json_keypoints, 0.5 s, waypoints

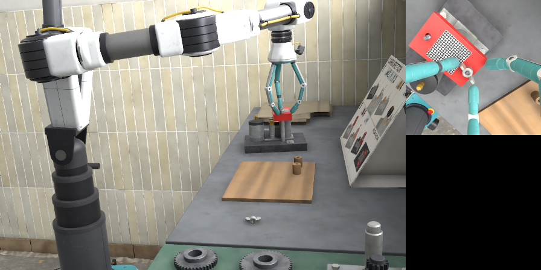R 658 79 129, 0 0 -100, 21 -98 0, 40, tips 0 -29 200, 22 13 200, -22 13 200. Base. Camera 555 -1408 468, -10 96 -26, 99 8 -7
{"arm": {"points": [658.6, 79.1, 249.0, 652.2, 108.7, 129.1, 664.7, 50.0, 128.9], "thumb": [0.0, -28.8, 200.3], "index": [21.9, 12.6, 199.5], "middle": [-21.9, 12.6, 199.6]}, "base": [0.0, 0.0, 0.000]}

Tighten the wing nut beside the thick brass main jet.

{"arm": {"points": [653.9, 86.2, 249.1, 649.4, 114.5, 129.1, 658.5, 58.4, 129.0], "thumb": [0.0, -25.9, 199.3], "index": [20.9, 11.5, 199.5], "middle": [-20.9, 11.6, 199.6]}, "base": [0.1, 0.0, 0.000]}
